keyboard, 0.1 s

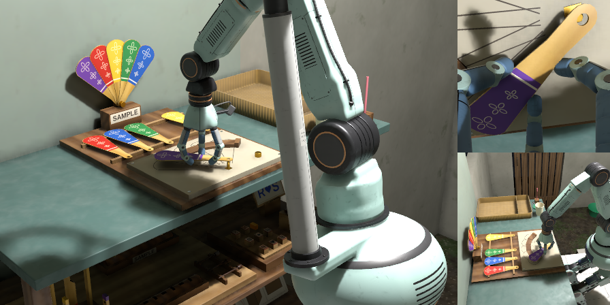R -78 706 1584, -1 100 1, 0 1 -100, 48, tips 0 -32 147, 27 17 146, -26 17 146. Base. Camera 773, 0 40 92, 100 1 0

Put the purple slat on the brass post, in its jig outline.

> a1 f4 x15
